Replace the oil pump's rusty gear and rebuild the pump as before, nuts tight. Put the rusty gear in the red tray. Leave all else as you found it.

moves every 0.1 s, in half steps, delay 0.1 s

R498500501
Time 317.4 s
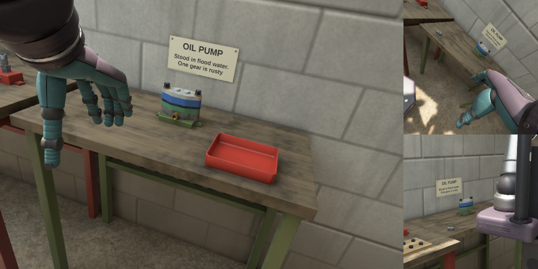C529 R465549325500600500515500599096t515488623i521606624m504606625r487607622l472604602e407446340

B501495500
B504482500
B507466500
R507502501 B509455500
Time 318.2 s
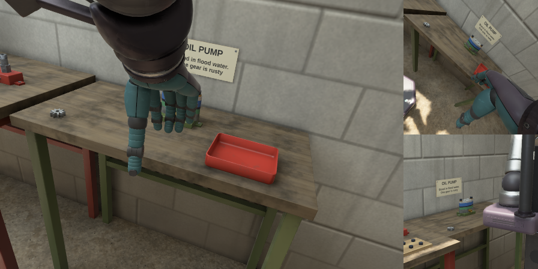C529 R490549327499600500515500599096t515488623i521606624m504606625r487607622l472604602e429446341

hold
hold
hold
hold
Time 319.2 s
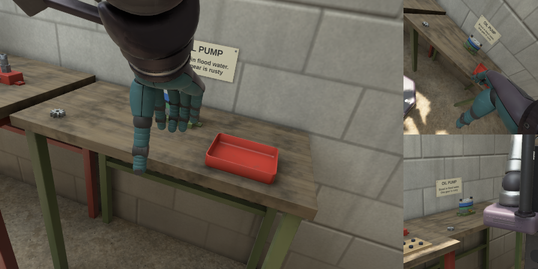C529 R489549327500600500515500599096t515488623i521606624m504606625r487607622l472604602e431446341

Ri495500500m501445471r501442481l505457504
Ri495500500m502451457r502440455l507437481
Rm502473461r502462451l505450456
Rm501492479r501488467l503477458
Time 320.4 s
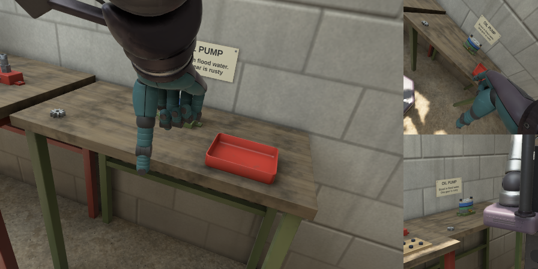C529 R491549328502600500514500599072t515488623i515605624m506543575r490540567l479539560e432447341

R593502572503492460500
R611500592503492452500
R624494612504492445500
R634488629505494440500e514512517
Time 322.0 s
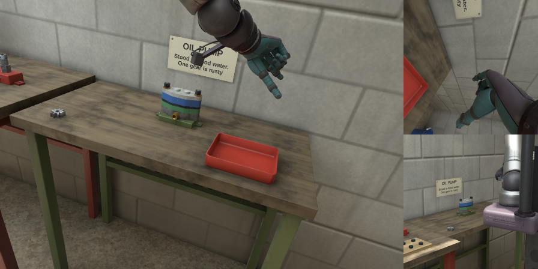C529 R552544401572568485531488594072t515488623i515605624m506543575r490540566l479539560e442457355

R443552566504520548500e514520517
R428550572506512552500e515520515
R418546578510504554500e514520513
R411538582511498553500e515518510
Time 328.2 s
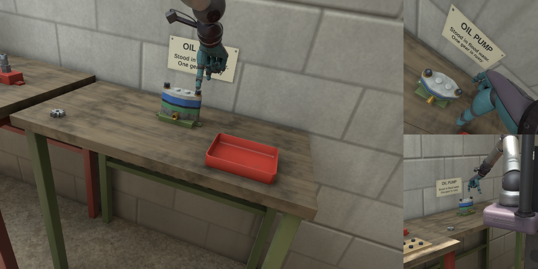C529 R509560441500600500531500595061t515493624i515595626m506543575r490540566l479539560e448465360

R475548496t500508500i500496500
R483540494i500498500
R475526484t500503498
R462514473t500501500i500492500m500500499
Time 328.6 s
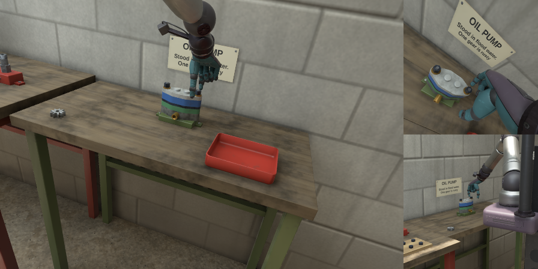C529 R505567440500600500531500595046t515504625i515586625m506543575r490540566l479539560e449466360

R463504463t501518500i502477498m500500497r500501498l500500498
R477500458t501531497i503463493r500500497l501500497
R498498460t502532495i503464492m500500497r500500497
R517496472t499489500i498519502m500500502r500500502l500500501
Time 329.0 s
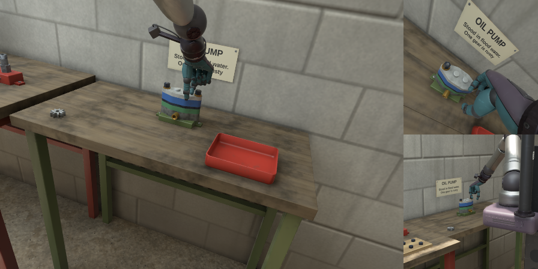C529 R501569435500600500531500595010t516526624i517559622m506543572r490540564l479539558e448464356

R530498492t499477502r500500502
R536498507
R533498523r500500501
R523498533
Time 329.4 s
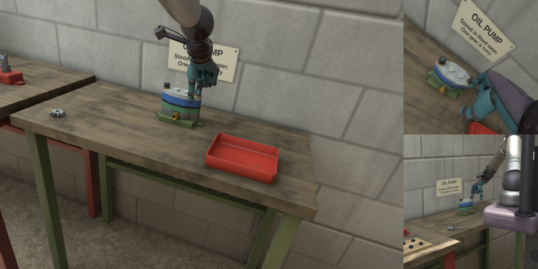C529 R505568434500600500531500595036t515510625i515579626m506543574r490540565l478539559e450465355

R502498536i500508500
R482500533i501508499
R478498519i501504499
hold
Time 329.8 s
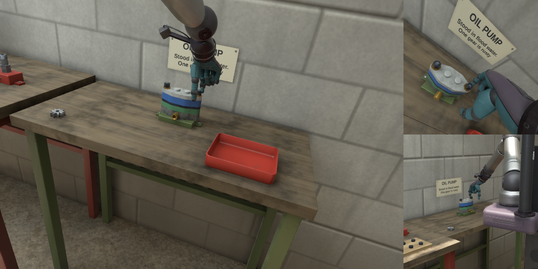C529 R506568439500600500531500595042t515508625i515588625m506543574r490540566l478539559e451467359

Ri500499500
Ri500497501
hold
hold
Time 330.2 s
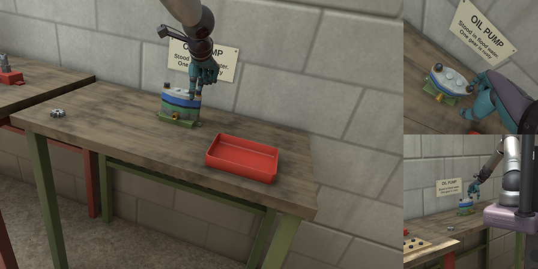C529 R505568440500600500531500595042t515508625i515587625m506543574r490540566l478539559e450466359

R482498487
R467498477
R464498468
R474498462i500494500
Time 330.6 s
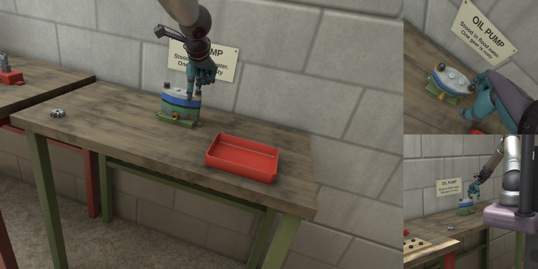C529 R503568438500600500531500595044t515508625i515591625m506543574r490540566l478539559e449465358

R497498465i500492500
R517498472i499492500
R532498491i499495500
R540498505
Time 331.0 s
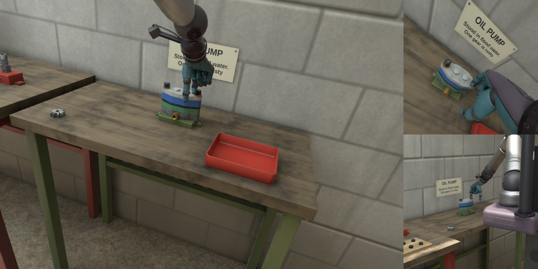C529 R502568434500600500531500595039t515508625i516582626m506543574r490540566l478539559e449463354

R534498520i499502500
R521498529
R502498529i499509500
R481498524i499511500
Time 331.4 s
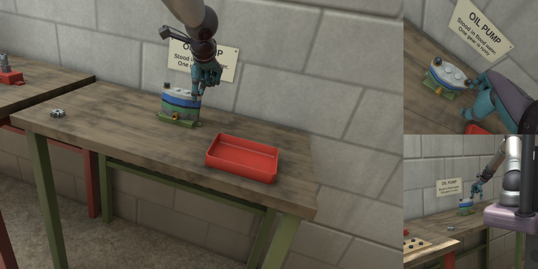C529 R508568436500600500531500595037t515509625i515577625m506543574r490540566l478539559e451466356

R463498512i500510499
R454498496i501507499
R459498480
R471498468i503495501
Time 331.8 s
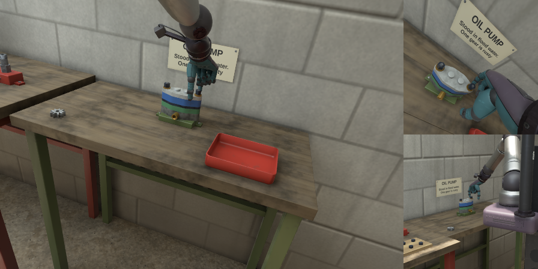C529 R503568438500600500531500595045t515509625i513594624m506543574r490540566l478539559e449465358

R493498467i503491502
R514498472i501489502
R532498487i500489501
R540498503
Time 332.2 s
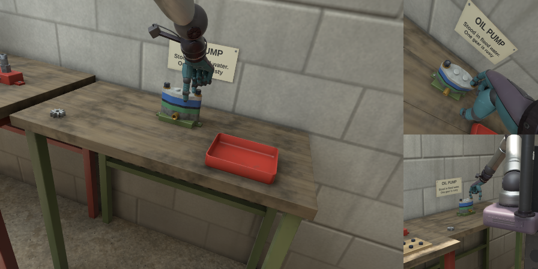C529 R501568434500600500530500595041t515508625i518586626m506543574r490540566l478539559e449463354

R539498517i498498500
R526498529i498504500
R503500530i497508500
R482500526i497511500
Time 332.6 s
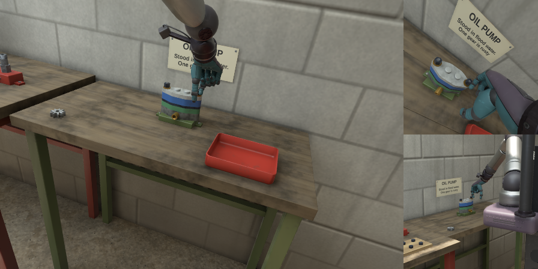C529 R508568436500600500531500595036t515509625i516575625m506543574r490540566l478539559e451466356

R463500512i498511500
R454498496i500509500
R456498479i502503500
R469498469i503497500
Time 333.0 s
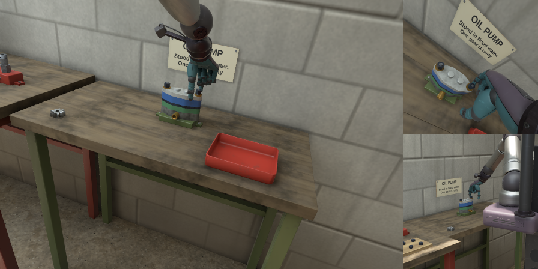C529 R503568438500600500532500595045t515509625i512594624m506543574r490540566l478539559e449465358

R492498465i503492501
R514498472i502489501
R532498487i500488501
R541498504i499491500
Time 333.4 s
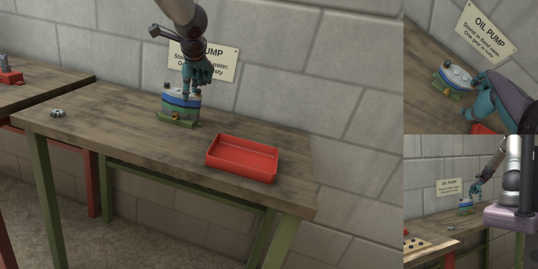C529 R501568434500600500530500595042t515508625i518588625m506543574r490540566l478539559e449463354

R539498517i497495500
R527498528i497504500
R503500530i497509500
R482500526i497512500
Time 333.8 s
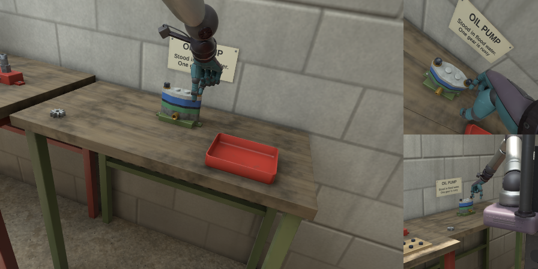C529 R508567436500600501531499595035t515509625i516574625m506543574r490540566l478539559e451466356

R463500512i498512500
R454498496i500509500
R456498479
R471498468i503496501
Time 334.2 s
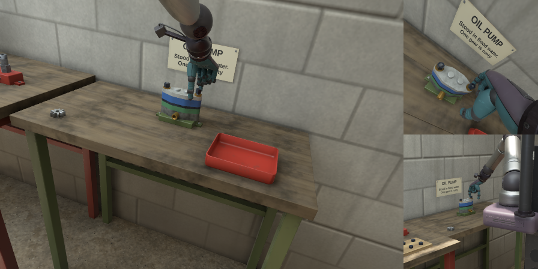C529 R503568438500600500531500595045t515509625i512594624m506543574r490540566l478539559e449465358

R493498467i503492501
R514498472i502489501
R532498487i500488501
R542498502i498491500
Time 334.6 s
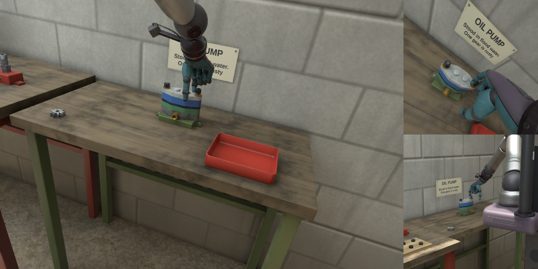C529 R501568434500600500530500595042t515508625i518588625m506543574r490540566l478539559e449463354

R541498516i498496500
R527500528i497504500
R503500530i497508500
R481500527i497511500
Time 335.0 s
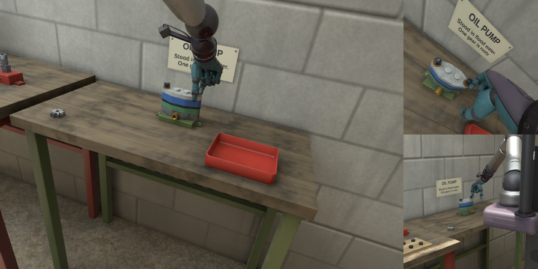C529 R508567436500600501531499595036t515509625i516575625m506543574r490540566l478539559e451466356

R463500512i499511500
R454498496i500508500
R456498479i502502500
R471496468
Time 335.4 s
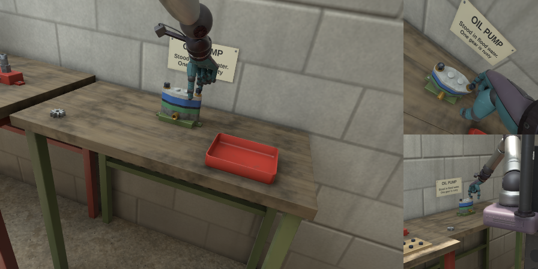C529 R503568438500600500531500595045t515509625i513593625m506543574r490540566l478539559e449465357

R497498465i502493501
R517498472i501493501
R533498489i499494500
R540498505i498498500
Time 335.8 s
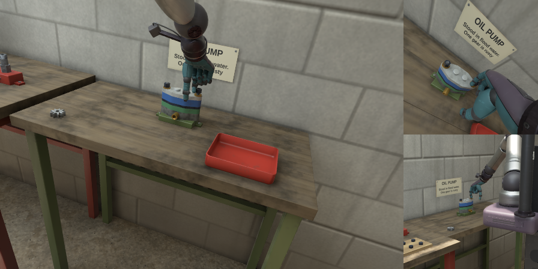C529 R502568434500600500531500595040t515508625i517584626m506543574r490540566l478539559e449463354

R535498522
R526500534
R502500536i500506500
R484498529i500505500
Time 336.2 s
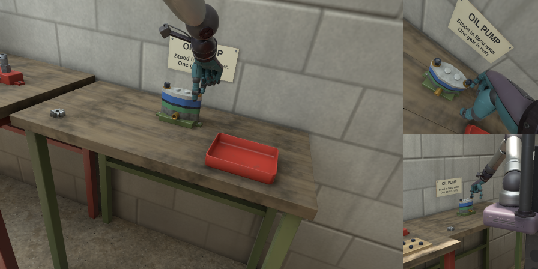C529 R508567437500600500531500595040t515509625i514583626m506543574r490540566l478539559e451466356

R480496518
R486496508
Ri501500500
Ri501499500
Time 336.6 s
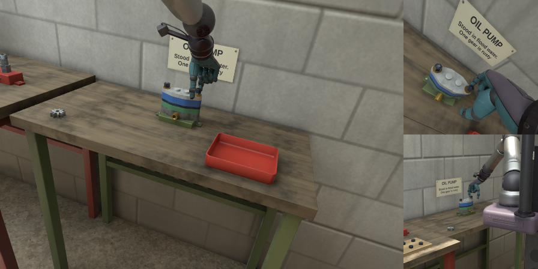C529 R505567440500600500531500595041t515509625i514587626m506543574r490540566l478539559e450466359

hold
Ri500499500
R489498492
R472498483
R464498472
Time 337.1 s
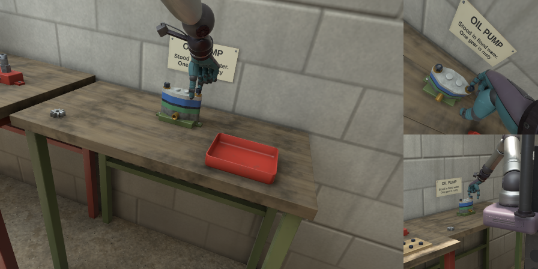C529 R505567440500600500531500595041t515508625i515586626m506543574r490540566l478539559e450466359

R469498465
R490498462i500495500
R509498467
R524498482
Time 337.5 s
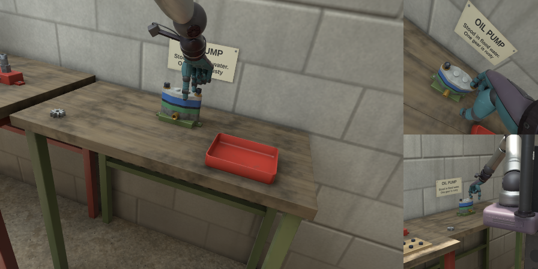C529 R501567435500600500531500595041t515508625i516585626m506543574r490540566l478539559e448463355

R534498499i499500500
R536498514
R532500528i499505500
R513500536i499507500
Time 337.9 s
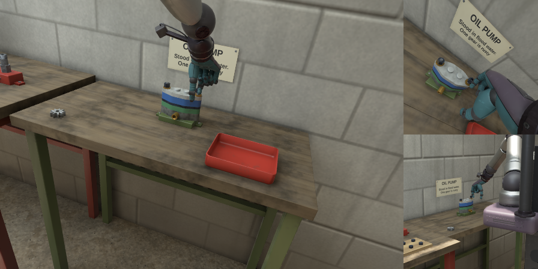C529 R506567434500600500531500595038t515509625i515579625m506543574r490540566l478539559e450465354

R492500534i500507500
R473498529
R461498524i501501500
R447498525i501499500
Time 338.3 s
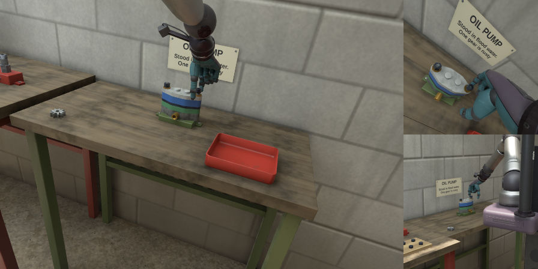C529 R505568440500600500531500595042t515509625i515587626m506543574r490540566l478539559e450467358

R429500528i500498500
R412500531
R399500533
R401502528
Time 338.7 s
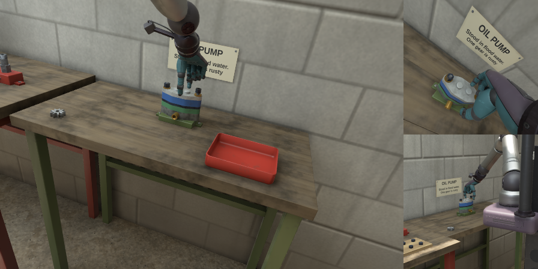C529 R494568445500600500531500595041t515508625i515586626m506543574r490540566l478539559e446463361

R410502523
R422502507
R431502488
R447500470
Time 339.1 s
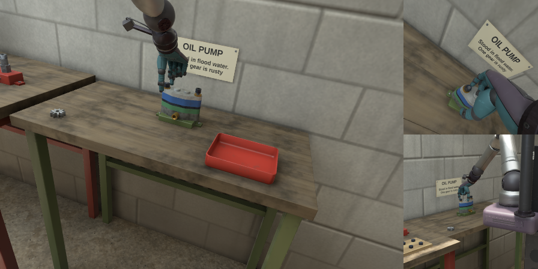C529 R480568448500600500531500595041t515508625i515586626m506543574r490540566l478539559e440459365

R464498460
R487498461i501495500
R508498466i500492500
R528498480
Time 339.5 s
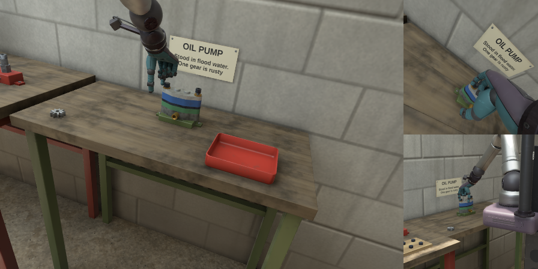C529 R475568443500600500531500595042t515508625i516587625m506543574r490540566l478539559e438456361

R540498498i499497500
R542498513
R533498525i498503500
R517500530i498508500
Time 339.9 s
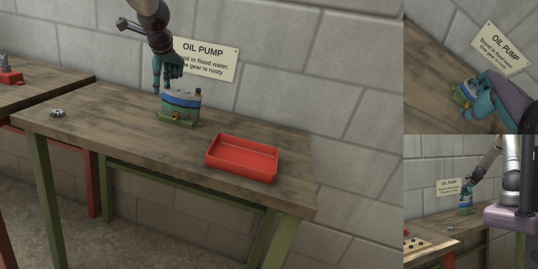C529 R480568443500600500531500595036t515509625i516575625m506543574r490540566l478539559e440457360

R495500528i498512500
R474500519i499513500
R458500503i501510500
R455498486i502505500
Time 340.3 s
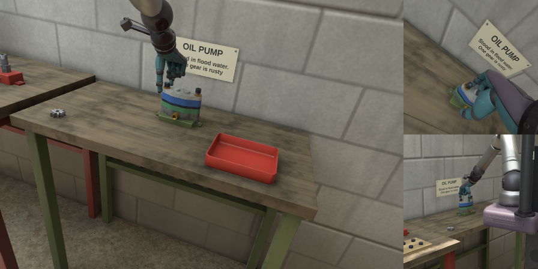C529 R480568446500600500532500595042t515509625i512588625m506543574r490540566l478539559e440458363

R464498472i503499501
R484498468i503494501
R506498469i502490501
R526498481i500490501
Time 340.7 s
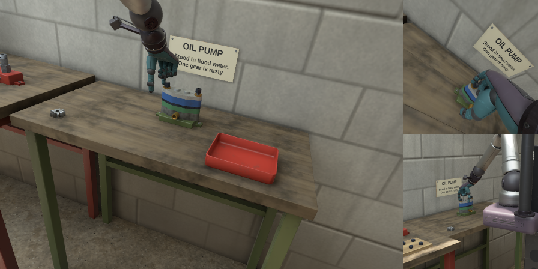C529 R475568443500600500531500595045t515508625i516593625m506543574r490540566l478539559e438455361

R539498496i499491500
R544498512i498495500
R537498525
R519500530i497507500
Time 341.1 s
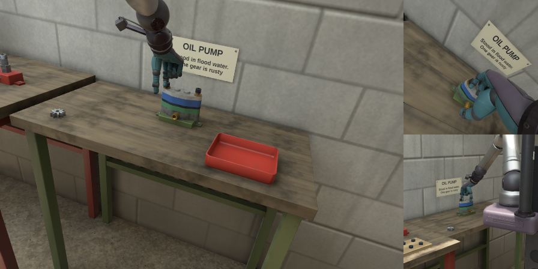C529 R479568443500600500530500595036t515508625i517575625m506543574r490540566l478539559e440457359

R496500530i497512500
R474500519i498515500
R459500505i499514500
R455500486i501507500
